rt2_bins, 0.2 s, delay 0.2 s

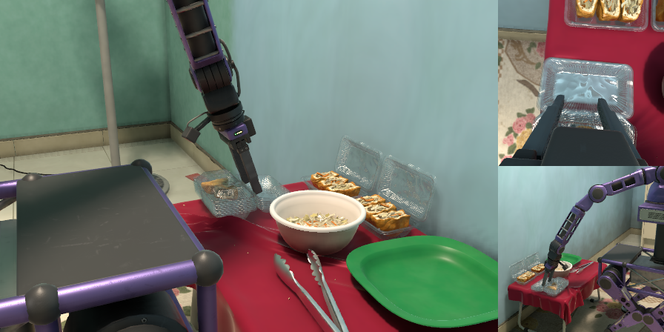R 548 330 50, 32 -1 -95, -3 -100 0, 51. Camera 161 -570 434, 37 87 -33, 92 -39 -1

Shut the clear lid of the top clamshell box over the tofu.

0 131 127 141 128 127 128 94
